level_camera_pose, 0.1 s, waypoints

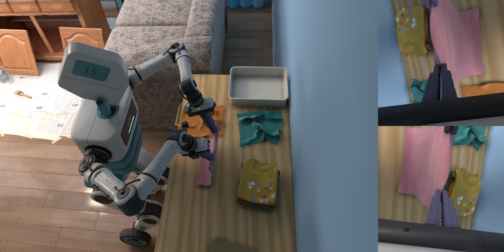R -49 1270 777, 43 89 16, 90 -42 -13, 4. L -27 1271 926, 37 89 -28, -90 42 13, 4. Base. Camera 1493, -9 79 60, 99 11 0
R488818444543589516590458487004 L493818482537589472410542513004 B500500500

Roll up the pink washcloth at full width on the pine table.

R490809444549586516587452488002 L495810482543586471413548513002
